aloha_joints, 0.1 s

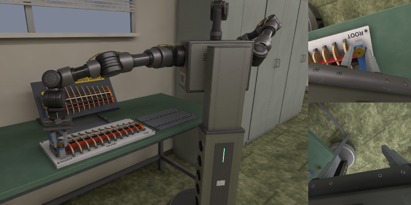R joints -49 140 30 110 -52 19 142, 492 -386 1029, 0 0 -100, 13 -99 0, 110. L joints 89 131 -115 42 -73 19 9, -216 792 910, 0 0 -100, -8 100 0, 31. Torso joints 773. Base. Camera -1174 512 1383, 95 -14 -29, -14 -99 0
[1.561, 2.281, -2.005, 0.735, -1.270, 0.323, 0.149, 0.28, -0.850, 2.441, 0.524, 1.917, -0.909, 0.332, 2.482, 1.00, 0.773, 0.000, 0.000, 0.000]

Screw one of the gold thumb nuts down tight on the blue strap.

[1.558, 2.274, -2.023, 0.725, -1.262, 0.344, 0.649, 0.28, -0.850, 2.442, 0.524, 1.917, -0.909, 0.331, 2.483, 1.00, 0.773, 0.000, 0.000, 0.000]
